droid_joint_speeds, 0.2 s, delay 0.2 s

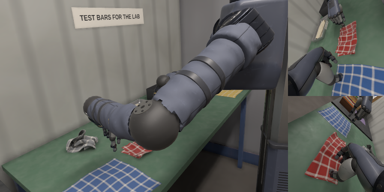R joints 24 45 -55 115 54 -54 -15, 398 -99 65, 1 0 -100, 39 92 0, 22, tips 15 21 124, 15 72 124, 6 43 74, -10 40 66, -21 39 59. L joints 52 50 -69 95 93 -56 -51, 491 171 112, 1 1 -100, -13 99 1, 22, tips 15 -21 124, 15 -72 126, 7 -44 74, -10 -40 66, -21 -39 59. Torso joints 809. Base. Camera 156 809 530, 29 -90 -31, -96 -28 -9

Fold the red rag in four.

[0.01, 0.03, 0.00, -0.03, 0.10, 0.02, -0.07, 0.71, 0.000, 0.000, 0.000, 0.000, 0.000, 0.000, 0.000, 0.000, 0.000, 0.000, 0.000, 0.000, 0.000, 0.000, 0.000, 0.00, 0.00, 0.00, -0.02, 0.01, 0.00, -0.02, 0.77, 0.000, 0.000, 0.000, 0.000, 0.000, 0.000, 0.000, 0.000, 0.000, 0.000, 0.000, 0.000, 0.000, 0.000, 0.000, 0.000, 0.000, 0.000, 0.00]
